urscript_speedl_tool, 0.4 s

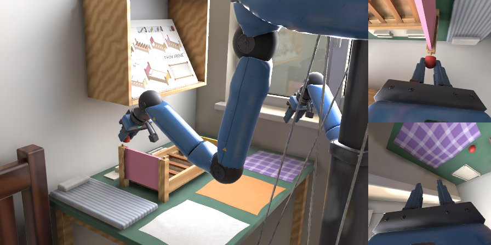R 465 446 1544, -16 82 55, -96 0 -28, 38. L -200 451 1293, -44 71 55, -78 0 -63, 25. Base. Camera 1399, 1 29 96, 100 -2 0

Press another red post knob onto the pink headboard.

speedl(in_tool([0.000, 0.000, 0.000, 0.00, 0.00, 0.00]), a=5) # right
rq_move(153) # right
speedl(in_tool([-0.015, 0.002, 0.044, 0.00, 0.00, 0.00]), a=5) # left
rq_move(255) # left
set_base([0.000, 0.000, 0.000])
